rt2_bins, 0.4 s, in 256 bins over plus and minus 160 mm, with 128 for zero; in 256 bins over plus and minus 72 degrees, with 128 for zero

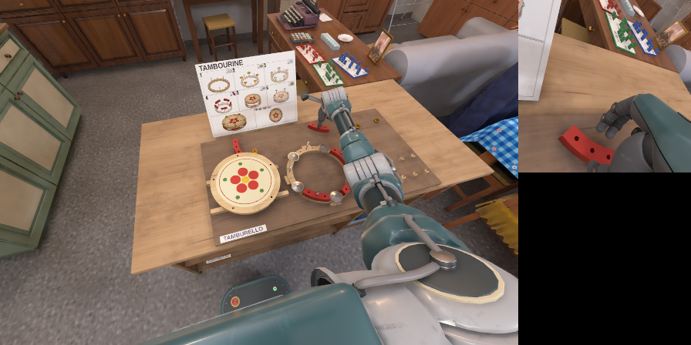R 686 -467 62, 0 0 -100, 79 -61 0, 36, tips 15 21 125, 24 72 125, 6 72 125, -10 40 66, -22 39 60. Base. Camera 121 -23 680, 52 -14 -84, -27 -96 0

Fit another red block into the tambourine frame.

0 128 128 109 128 128 128 159 128 128 128 128 128 128 128 128 128 128 128 128 128 128 128 128 128 128
